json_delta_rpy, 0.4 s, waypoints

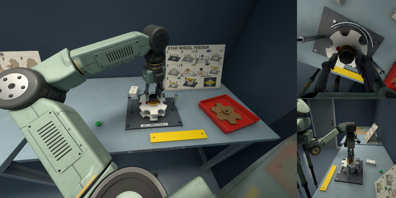R 554 -213 139, -1 0 -100, 7 -100 0, 51. Base. Head -25 43. Camera 231 -35 462, 66 -31 -69, -43 -90 0

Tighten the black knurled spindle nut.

{"arm": {"position": {"x": -0.1, "y": -0.1, "z": -0.2}, "rotation": {"roll": 0.0, "pitch": -0.1, "yaw": 51.1}}}
